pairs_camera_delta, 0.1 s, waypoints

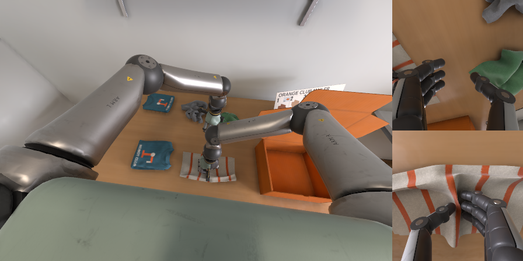R 63 209 728, -1 54 84, -100 -6 3, 8, tips 0 -12 142, 23 14 145, 0 14 145, -23 15 145. L 94 -15 775, 0 54 84, 53 -71 46, 46, tips 0 33 145, 23 -31 147, 0 -31 147, -23 -31 146. Base. Head 7 57. Camera 1565, 0 -54 -84

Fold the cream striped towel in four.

R: position x=+0 y=+0 z=+0 grip=-2 thumb thumb_x=+0 thumb_y=+1 thumb_z=+0 index index_x=+0 index_y=-1 index_z=+0 middle middle_x=+0 middle_y=-1 middle_z=+0 ring ring_x=+0 ring_y=-1 ring_z=+0 | L: position x=+0 y=+0 z=+0 grip=-1 thumb thumb_x=+0 thumb_y=+0 thumb_z=+0 index index_x=+0 index_y=+0 index_z=+0 middle middle_x=+0 middle_y=+1 middle_z=+0 ring ring_x=+0 ring_y=+0 ring_z=+0 | base forward=+0 left=+1 turn_left=+0.0 | head pan=+0.1 tilt=+0.0
